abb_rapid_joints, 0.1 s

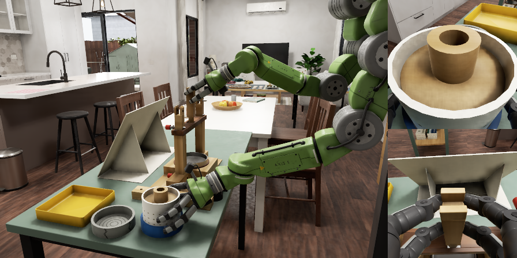R joints -22 -22 51 87 137 73 -86, 610 -78 312, 85 -3 -53, -3 -100 1, 17, tips 18 -16 146, 18 18 146, -18 17 146, -18 -16 146. L joints -2 -7 8 68 96 32 -11, 573 297 47, 80 43 -42, 47 -88 0, 115, tips 19 64 147, 18 -67 147, -18 -69 147, -18 69 147. Torso joints 845. Base. Camera 259 948 479, 31 -91 -26, -95 -31 -2
T_ROB_R: MoveAbsJ [-21.9,-22.3,51.4,86.6,136.6,73.2,-86.2], vmax, fine, tool0;
T_ROB_R: g_MoveTo 17.2;
T_ROB_R: Set_thumb [18.5,-15.6,146.1];
T_ROB_R: Set_index [18.4,17.7,145.9];
T_ROB_R: Set_middle [-18.4,17.2,146.1];
T_ROB_R: Set_ring [-18.4,-16.2,146.0];
T_ROB_L: MoveAbsJ [-1.7,-6.9,8.0,68.2,96.3,32.3,-11.1], vmax, fine, tool0;
T_ROB_L: g_MoveTo 114.9;
T_ROB_L: Set_thumb [18.7,64.3,146.7];
T_ROB_L: Set_index [18.4,-66.6,146.8];
T_ROB_L: Set_middle [-18.4,-68.9,146.9];
T_ROB_L: Set_ring [-18.4,68.8,146.7];
Set_torso [844.5];
Set_base [0.0,0.0,0.0];

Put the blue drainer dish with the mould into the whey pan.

T_ROB_R: MoveAbsJ [-21.9,-22.2,51.4,86.5,136.6,73.2,-86.2], vmax, fine, tool0;
T_ROB_R: g_MoveTo 2.4;
T_ROB_R: Set_thumb [18.4,9.9,133.1];
T_ROB_R: Set_index [18.4,-20.3,123.0];
T_ROB_R: Set_middle [-18.4,-19.2,125.6];
T_ROB_R: Set_ring [-18.4,19.2,126.0];
T_ROB_L: MoveAbsJ [-1.7,-6.7,7.9,68.0,96.2,32.3,-11.0], vmax, fine, tool0;
T_ROB_L: g_MoveTo 97.3;
T_ROB_L: Set_thumb [18.7,57.3,146.8];
T_ROB_L: Set_index [18.4,-54.6,146.8];
T_ROB_L: Set_middle [-18.4,-57.8,146.9];
T_ROB_L: Set_ring [-18.4,56.8,146.7];
Set_base [-0.1,-0.2,0.0];
